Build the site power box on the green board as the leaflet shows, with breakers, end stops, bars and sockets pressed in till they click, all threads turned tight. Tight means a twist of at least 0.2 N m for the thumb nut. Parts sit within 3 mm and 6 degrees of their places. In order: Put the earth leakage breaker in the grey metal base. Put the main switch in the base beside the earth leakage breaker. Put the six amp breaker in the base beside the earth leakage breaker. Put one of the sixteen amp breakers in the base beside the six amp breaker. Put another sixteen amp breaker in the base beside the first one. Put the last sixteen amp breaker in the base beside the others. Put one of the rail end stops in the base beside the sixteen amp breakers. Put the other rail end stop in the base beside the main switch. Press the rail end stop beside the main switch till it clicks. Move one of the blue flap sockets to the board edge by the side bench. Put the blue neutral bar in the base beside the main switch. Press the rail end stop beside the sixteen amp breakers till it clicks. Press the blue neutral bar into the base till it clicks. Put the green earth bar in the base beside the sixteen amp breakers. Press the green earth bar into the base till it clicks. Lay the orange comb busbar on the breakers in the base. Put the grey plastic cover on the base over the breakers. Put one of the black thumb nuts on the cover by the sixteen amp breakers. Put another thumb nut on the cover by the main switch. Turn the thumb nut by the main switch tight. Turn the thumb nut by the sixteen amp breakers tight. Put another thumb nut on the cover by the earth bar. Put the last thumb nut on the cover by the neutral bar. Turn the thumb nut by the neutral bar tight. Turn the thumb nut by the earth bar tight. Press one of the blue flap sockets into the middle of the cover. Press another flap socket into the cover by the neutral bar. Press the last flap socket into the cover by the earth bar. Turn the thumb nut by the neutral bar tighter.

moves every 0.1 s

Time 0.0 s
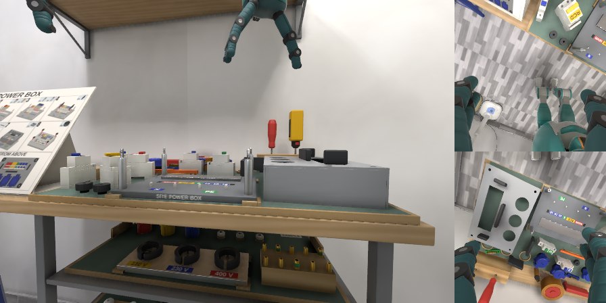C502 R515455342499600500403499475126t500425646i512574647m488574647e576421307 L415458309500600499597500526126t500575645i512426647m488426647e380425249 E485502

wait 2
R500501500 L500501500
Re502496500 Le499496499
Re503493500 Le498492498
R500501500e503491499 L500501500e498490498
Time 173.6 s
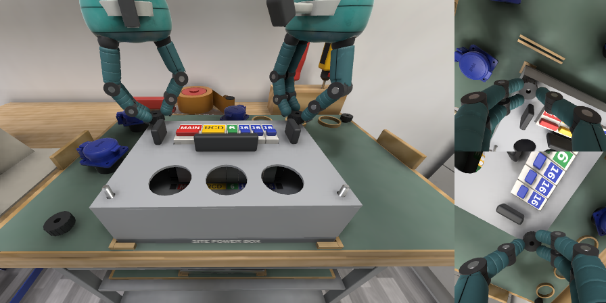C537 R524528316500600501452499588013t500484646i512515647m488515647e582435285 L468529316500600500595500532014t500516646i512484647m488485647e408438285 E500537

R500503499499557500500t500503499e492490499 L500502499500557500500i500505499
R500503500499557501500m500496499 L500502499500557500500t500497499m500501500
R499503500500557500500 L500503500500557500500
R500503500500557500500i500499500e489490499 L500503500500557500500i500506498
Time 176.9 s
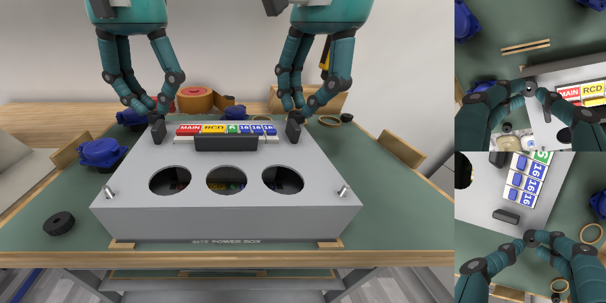C537 R524526316499600501453499588012t500485645i512514647m488514646e582434284 L467528316500600500599500487012t500515646i512486647m488486646e407438285 E500537

R501502500500445499500 L500502500500445500500e506492500
R501500501500444499500 L499500501500445500500
R500500501500444500500 L499500501500445500500
R500501501500444500500e504508501 L500500501500445499500e506491498
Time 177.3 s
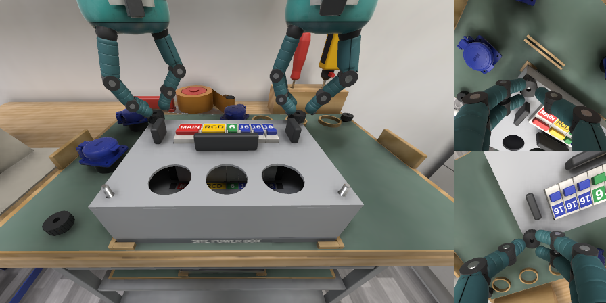C537 R524526316500600501403499523012t500485645i512514647m488514646e585438285 L467528316499600500576500565012t500515646i512486646m488486646e409435284 E500537

R500500501500444500500 L499500500500445500500
R499500501500444500500e502506501 L499500500500445500500
R500502501500445500500 L499502500500445500500
R499500501500445500500 L499500501500445500500e509489498
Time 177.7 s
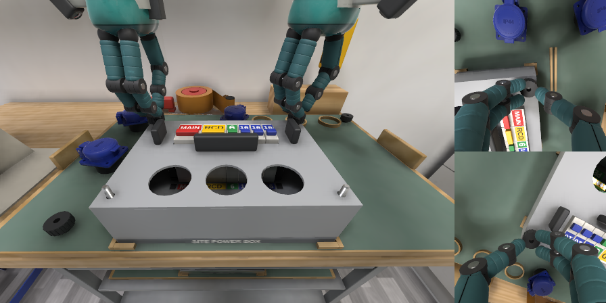C537 R524527317499600501418500442012t500485645i512514647m488514646e586441285 L467528316499600500502500600012t500515646i512486646m488486646e412431284 E500537

R499500500500444499500 L500500500500444500500
R499500500501444499500e501505501 L499500499500445500500
R499501500500445500500 L499500499500446500500
R499500500500445500500e502505501 L499500499500445500500
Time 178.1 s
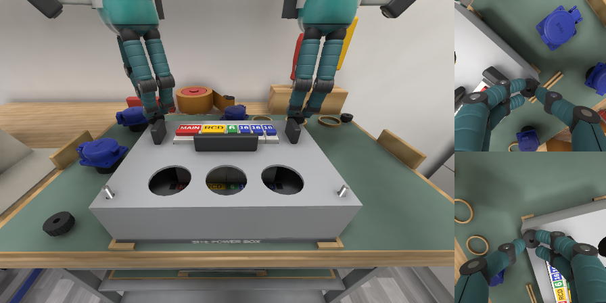C537 R524527317500600501479501402012t500485645i512514647m488514646e587444286 L466528316499600500435500576012t500515646i512486646m488486646e416426282 E500537

R499501500500444500500 L500501499500444500500
R499501500500444500500 L500502499500445500500e516486496
R499503500500448500500 L500503499500449500500
R500505499500469500500 L500505500500469500500
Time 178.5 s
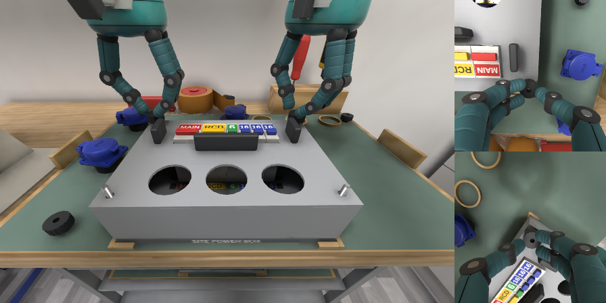C537 R523527317499600500566501425012t500485645i512514647m488514646e588447286 L466528316499600500400499493012t500515646i512486646m488486646e423420281 E500537

R500506500500494500500 L500506500500494500500
R500506501500522500500e498497500 L499505501500522500500
R500505501500544500500e497495500 L499505501500545500500
R501504501500554500500e498496500 L500504502500554500500m500500501
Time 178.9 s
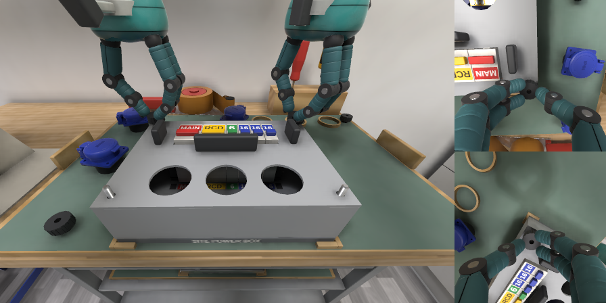C537 R523528317499600501546501411012t500485645i512514646m488515647e587447287 L467529316499600500402499518012t500515646i512486646m488486646e421423282 E500537

R501504501499556501500e499496500 L500504501499556500500
R501504500499557501500m500499500e498496500 L500504501499557500500
R501504500500557500500e498496500 L500504501500557500500
R501504500500557500500e497495500 L501503501500557500500i500500501
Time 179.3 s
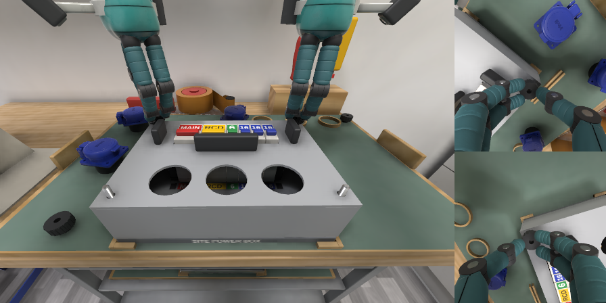C537 R524528317499600501464501407012t500485645i512514646m488514647e587444286 L467529316500600500448500585013t500516646i512485646m488486647e415428283 E500537

R502504499500557500500e497495500 L501503501500557501500
R502504499499557500500e497495500 L501503501500558500500t500498499
R501504499499557500500t500501500i500501501e497495500 L501503500500557500500i500502500
R501504499500557500500e496494500 L500503500500557500500i500503499
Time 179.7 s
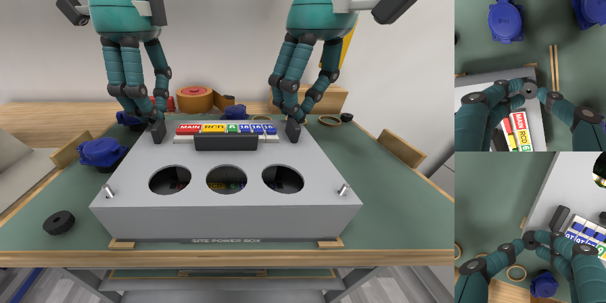C537 R524528317500600500406500465012t500484645i512513646m488514647e586441286 L467529316500600500529500596015t500516646i512483648m488486647e412433285 E500537

R501504498500557500500e496493499 L500502500500558500500t500497499i500504499
R501504498499557500500i500502501e496494499 L500502500500557500500
R500504498499557500500e495494500 L500502500500557500500i500504499
R500504499500557500500m500498500e494493500 L500502500500557500500i500505498
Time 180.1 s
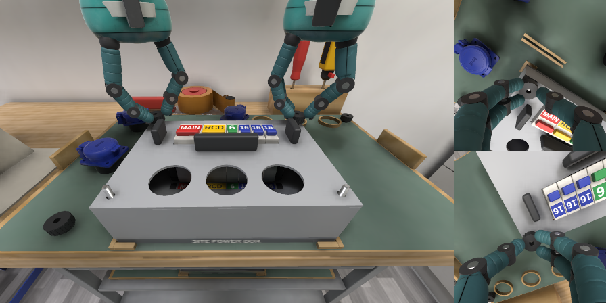C537 R524528316500600500412500547013t500484646i512514647m488515647e584438286 L468530316500600499591500541015t500516646i512484648m488485647e409437285 E500537

R500503499500557500500e494492499 L500502500500557500500t500497499m500501499
R500503499500558500500t500502500 L500502500500558500500t500496499i500506498
R500503499500557500500e493493500 L500502500500557500500
R499503499499557500500m500497499 L500502500500557499500e495507501
